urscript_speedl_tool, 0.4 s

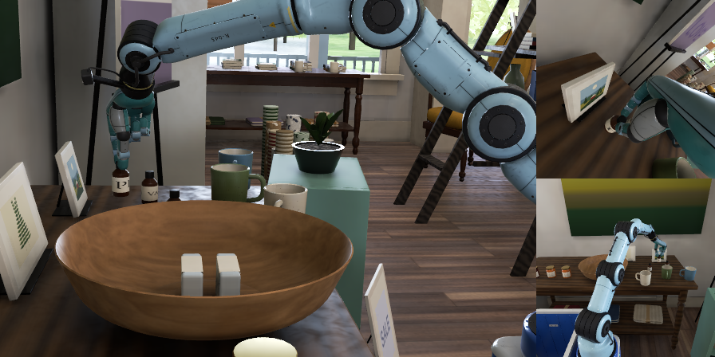R -286 295 1357, -1 100 0, -38 -1 93, 5, tips 18 38 148, 19 70 149, 8 52 79, -12 48 70, -25 48 63. Camera 404, 1 23 97, 100 -4 0

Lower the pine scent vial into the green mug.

speedl(in_tool([-0.184, -0.031, -0.128, 0.00, 0.00, 0.00]), a=5)
rq_move(255)
set_thumb([0.000, 0.005, 0.000])
set_index([0.000, -0.007, -0.001])
set_middle([0.000, 0.003, -0.001])
set_ring([-0.002, 0.005, -0.005])
set_little([-0.001, 0.003, -0.001])
